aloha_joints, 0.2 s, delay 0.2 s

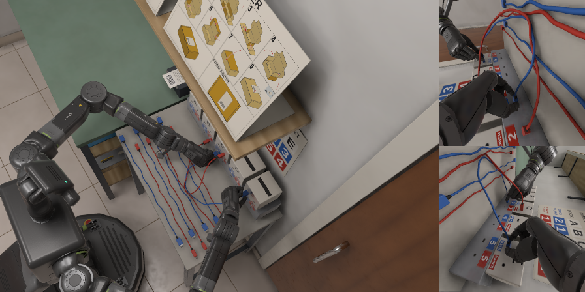R joints 101 54 -91 91 101 -28 -77, 670 -201 126, 80 0 -60, 0 100 1, 6, tips 14 33 125, 16 64 126, 6 45 63, -10 43 56, -22 42 51. L joints 94 31 -97 90 43 -22 -19, 670 19 47, 83 -2 -56, 0 100 -2, 7, tips 15 -31 124, 16 -62 126, 6 -45 63, -10 -43 56, -22 -42 51. Torso joints 182. Base. Camera 269 -489 1544, 27 32 -91, 86 -50 8
[1.638, 0.538, -1.695, 1.565, 0.744, -0.388, -0.329, 0.08, 0.015, -0.031, 0.124, 0.016, -0.062, 0.126, 0.006, -0.045, 0.063, -0.010, -0.043, 0.056, -0.022, -0.042, 0.051, 1.755, 0.935, -1.594, 1.593, 1.765, -0.488, -1.352, 0.07, 0.014, 0.033, 0.125, 0.016, 0.064, 0.126, 0.006, 0.045, 0.063, -0.010, 0.043, 0.056, -0.022, 0.042, 0.051, 0.182, 0.000, 0.000, 0.000]

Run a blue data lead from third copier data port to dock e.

[1.581, 0.596, -1.592, 1.770, 0.584, -0.604, -0.201, 0.12, 0.015, -0.029, 0.124, 0.014, -0.065, 0.126, 0.006, -0.045, 0.065, -0.010, -0.042, 0.058, -0.021, -0.042, 0.052, 1.847, 1.040, -1.713, 1.817, 1.427, -0.416, -0.968, 0.12, 0.015, 0.029, 0.125, 0.017, 0.067, 0.126, 0.006, 0.044, 0.065, -0.010, 0.042, 0.057, -0.022, 0.041, 0.052, 0.183, 0.000, 0.000, 0.000]
